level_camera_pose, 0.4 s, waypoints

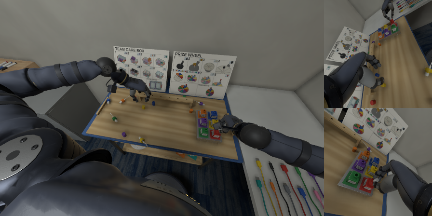R 303 505 254, 1 100 8, 27 -7 96, 4, tips 15 35 124, 23 54 125, 6 54 124, -10 42 56, -22 42 51. L -110 431 386, 0 100 0, -98 0 -20, 34, tips 15 -23 124, 24 -71 125, 6 -72 126, -10 -41 66, -21 -39 59. Base. Head 23 53. Camera 624, 0 79 61, 100 0 0
R576626313501600508527493596004t500500500i500500500m500500500r500500500l500500500 L473608346500600500402500480034t500500500i500500500m500500500r500500500l500500500 B500500500 E500500

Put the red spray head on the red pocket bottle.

R575627313506600504592493539000t505513496i498490496m499497499l500500501 L473608347500600500402500480034t500499500
